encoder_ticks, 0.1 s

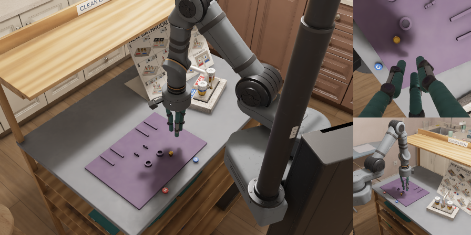R joints -26 -12 41 133 -2 7 80, 416 240 100, 0 0 -100, 67 74 0, 24. Torso joints 891. Base. Camera -472 540 1072, 68 -23 -70, -32 -95 0
1751,1907,2511,3565,2024,2123,2953,24,891,0,0,2048

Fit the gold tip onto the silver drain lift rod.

1712,1879,2559,3574,2092,2058,2986,24,891,0,0,2048
